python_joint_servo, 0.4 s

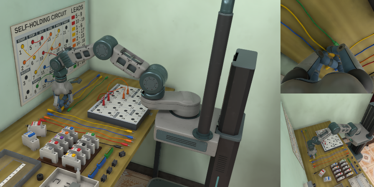R joints -24 20 57 66 9 57 -94, 711 66 -17, 0 -8 -100, 0 100 -8, 0, tips 0 28 121, 10 0 156, 0 43 158, -10 0 157. Torso joints 587. Base. Camera -161 1314 870, 29 -83 -47, -93 -36 6
arm.servo_j([-0.412, 0.347, 1.000, 1.152, 0.153, 0.986, -1.637])
arm.gripper.move(0.000)
arm.move_thumb(0.000, 0.028, 0.121)
arm.move_index(0.010, 0.000, 0.156)
arm.move_middle(0.000, 0.043, 0.158)
arm.move_ring(-0.010, 0.000, 0.157)
torso.move(0.587)
base.move(0.000, 0.000, 0.000)

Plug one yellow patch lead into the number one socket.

arm.servo_j([-0.418, 0.351, 0.950, 1.179, 0.161, 1.009, -1.643])
arm.move_index(-0.006, 0.000, 0.147)
arm.move_middle(0.000, 0.027, 0.153)
arm.move_ring(0.005, 0.000, 0.148)
